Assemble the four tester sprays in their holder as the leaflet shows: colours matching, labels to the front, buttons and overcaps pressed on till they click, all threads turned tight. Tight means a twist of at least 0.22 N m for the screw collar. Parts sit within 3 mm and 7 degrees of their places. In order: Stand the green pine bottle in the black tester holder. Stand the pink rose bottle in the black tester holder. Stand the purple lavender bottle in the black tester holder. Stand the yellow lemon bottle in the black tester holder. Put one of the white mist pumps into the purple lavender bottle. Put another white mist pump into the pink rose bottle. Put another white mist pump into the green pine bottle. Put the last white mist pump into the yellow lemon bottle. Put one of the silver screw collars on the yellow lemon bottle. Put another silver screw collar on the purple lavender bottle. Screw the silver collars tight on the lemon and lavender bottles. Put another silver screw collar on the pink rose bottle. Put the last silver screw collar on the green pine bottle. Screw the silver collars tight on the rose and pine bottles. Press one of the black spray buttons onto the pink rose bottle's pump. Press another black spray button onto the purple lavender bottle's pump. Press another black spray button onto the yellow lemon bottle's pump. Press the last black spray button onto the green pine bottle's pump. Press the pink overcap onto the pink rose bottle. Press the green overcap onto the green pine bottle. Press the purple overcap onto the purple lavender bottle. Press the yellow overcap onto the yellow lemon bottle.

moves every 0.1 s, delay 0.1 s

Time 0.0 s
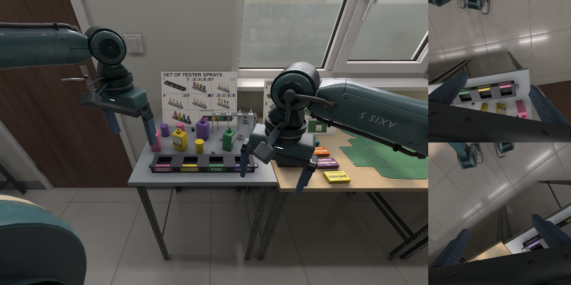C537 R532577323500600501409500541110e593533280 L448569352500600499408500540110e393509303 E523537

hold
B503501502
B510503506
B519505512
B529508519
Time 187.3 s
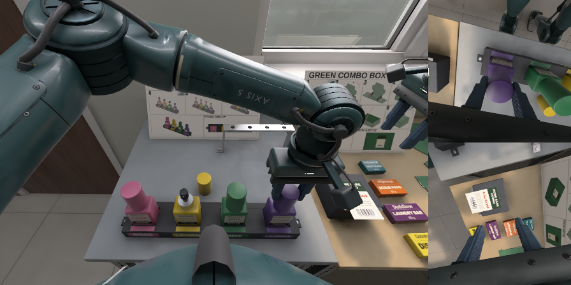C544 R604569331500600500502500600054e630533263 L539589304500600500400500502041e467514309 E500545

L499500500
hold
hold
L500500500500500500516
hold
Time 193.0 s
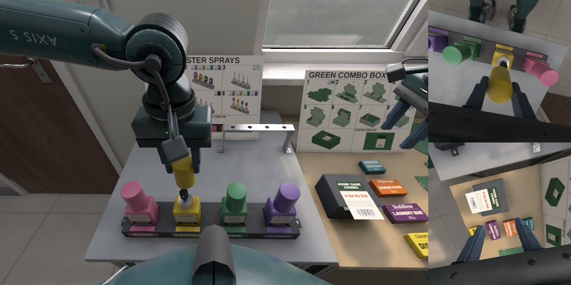C544 R604569330500600500502500600054e630533263 L485570307500600500400500502040e411503301 E500545

L499507497
hold
hold
hold
L501505500e502498500
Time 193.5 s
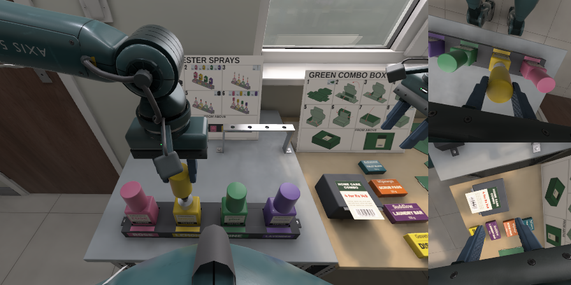C544 R604569330500600500502500600054e630533263 L484572304500600500400500502040e410504301 E500545

L501510501
L500515501
L500519500
L499521500
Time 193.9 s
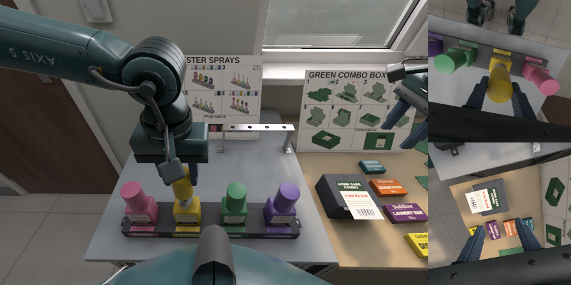C544 R604569330500600500502500600054e630533263 L484576305500600500400500502040e411505302 E500545

L500519500
L500517500
L500515500
L500512500
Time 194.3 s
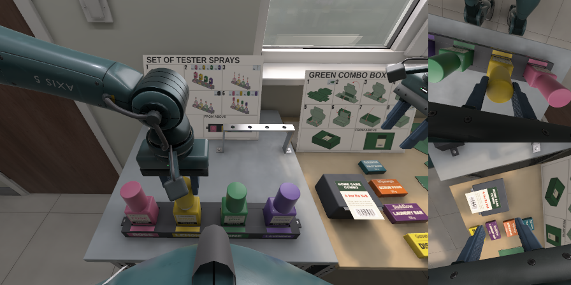C544 R604569330500600500502500600054e630533263 L484585305500600500400500502040e412509304 E500545

L500509500
L500507500
L500506500
hold
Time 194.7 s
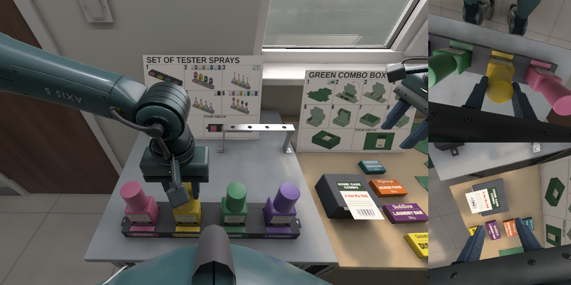C544 R604569331500600500502500600054e630533263 L484589305500600501400500502040e412511305 E500545

hold
L500503500
L500500500
hold
hold
